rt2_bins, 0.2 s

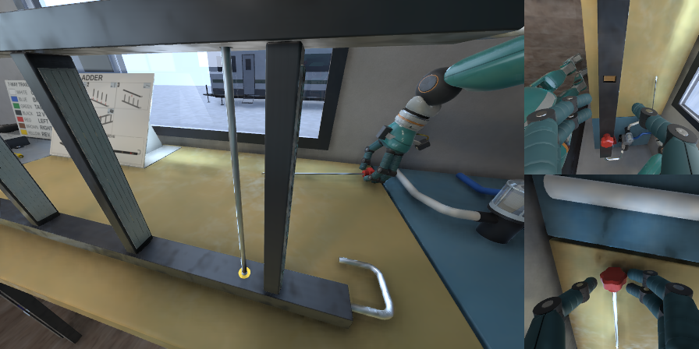R 582 -397 23, 21 21 -95, -96 24 -16, 41, tips 0 -29 146, 12 30 145, -12 28 146. L 412 138 374, 1 -27 -96, 90 -41 12, 56, tips 0 37 146, 12 -35 146, -12 -36 146. Base. Head -10 30. Camera 196 -15 269, 85 -15 -50, -17 -98 0

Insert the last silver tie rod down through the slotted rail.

0 128 128 128 128 128 128 184 128 131 128 128 131 128 128 126 128 128 128 128 128 128 128 140 128 128 128 128 128 128 128 128 128 128 128 128 128 128
